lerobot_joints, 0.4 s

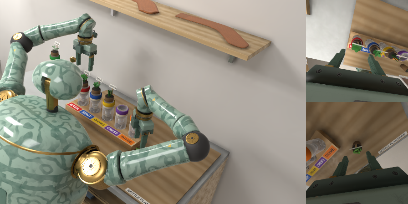R joints 142 50 -104 126 -96 107 70, 398 -192 151, -1 0 -100, -51 -86 0, 55. L joints 143 44 -102 85 -116 137 -8, 525 278 261, 1 0 -100, 4 -100 0, 70. Torso joints 206. Base. Camera -401 -712 929, 73 45 -52, 59 -79 15
{"right_j1.pos": 141.9, "right_j2.pos": 49.5, "right_j3.pos": -104.0, "right_j4.pos": 126.4, "right_j5.pos": -96.0, "right_j6.pos": 107.5, "right_j7.pos": 69.9, "right_grip.pos": 50, "left_j1.pos": 142.9, "left_j2.pos": 44.2, "left_j3.pos": -101.7, "left_j4.pos": 84.6, "left_j5.pos": -116.2, "left_j6.pos": 137.3, "left_j7.pos": -8.0, "left_grip.pos": 64, "t1.pos": 206.1, "forward.pos": 0.0, "left.pos": 0.0, "turn_left.pos": 0.0}

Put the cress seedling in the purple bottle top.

{"right_j1.pos": 140.9, "right_j2.pos": 49.7, "right_j3.pos": -104.1, "right_j4.pos": 127.2, "right_j5.pos": -96.6, "right_j6.pos": 106.6, "right_j7.pos": 71.2, "right_grip.pos": 50, "left_j1.pos": 142.9, "left_j2.pos": 44.1, "left_j3.pos": -101.8, "left_j4.pos": 84.5, "left_j5.pos": -116.2, "left_j6.pos": 137.3, "left_j7.pos": -8.1, "left_grip.pos": 64, "t1.pos": 206.1, "forward.pos": 0.0, "left.pos": 0.1, "turn_left.pos": 0.0}
